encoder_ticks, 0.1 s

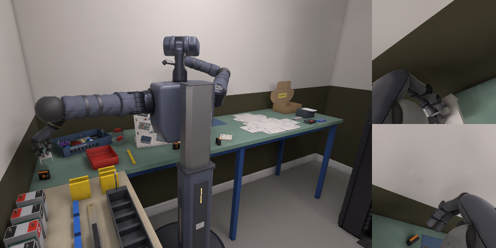R joints 111 46 -82 106 74 -99 73, 545 -210 329, 0 0 -100, 95 -30 0, 29, tips 15 25 124, 24 69 125, 7 69 125, -10 40 66, -21 39 60. L joints 74 111 -88 118 54 -89 114, 269 626 89, 0 -1 -100, 20 -98 1, 1, tips 15 -38 124, 24 -53 126, 5 -55 125, -9 -40 58, -21 -40 53. Torso joints 695. Base. Camera -887 467 547, 84 -45 -31, -47 -88 1
3306,2575,1119,3254,2890,921,2876,29,15,25,124,24,69,125,7,69,125,-10,40,66,-21,39,60,2886,3309,1044,3391,2667,1033,3342,1,15,-38,124,24,-53,126,5,-55,125,-9,-40,58,-21,-40,53,695,0,0,2048

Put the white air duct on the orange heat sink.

3306,2575,1119,3255,2890,922,2876,29,16,25,124,24,69,125,7,69,125,-10,41,66,-21,39,60,2887,3310,1049,3391,2669,1028,3338,0,17,-55,118,21,-43,122,6,-48,122,-9,-41,57,-21,-40,53,695,0,0,2048
